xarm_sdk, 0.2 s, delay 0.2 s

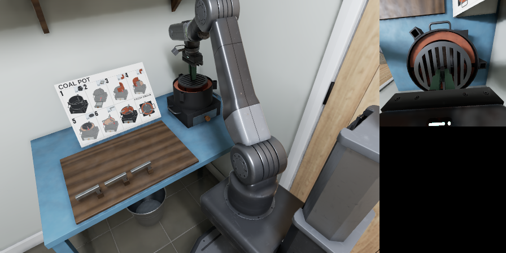R 636 -219 975, 0 0 -100, 100 -8 0, 9. Base. Camera -175 407 1473, 63 -46 -62, -61 -79 -3
arm.set_servo_cartesian([635.8, -218.8, 975.1, -179.9, 0.1, 85.6])
arm.set_gripper_position(68)
base.move(0.0, 0.0, 0.0)

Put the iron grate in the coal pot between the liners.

arm.set_servo_cartesian([636.2, -219.1, 951.7, -179.8, 0.2, 85.6])
arm.set_gripper_position(0)
base.move(-0.2, 0.0, 0.0)
